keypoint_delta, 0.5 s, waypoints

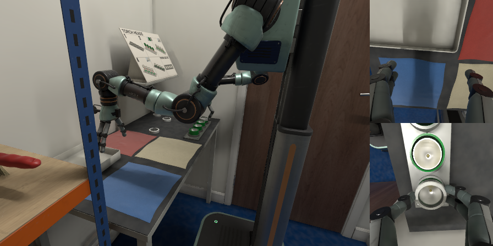R 138 416 1267, 0 100 0, -94 0 35, 53, tips 0 -37 145, 12 32 146, -12 33 146. L -273 341 716, 0 100 0, 32 0 95, 126, tips 0 75 145, 12 -74 147, -12 -74 147. Base. Camera 1216, 1 34 94, 100 -3 0

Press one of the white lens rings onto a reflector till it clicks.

R501496501486500504514501494t500516497i500489498m500488498 L500500500500500500500500500 B500500500
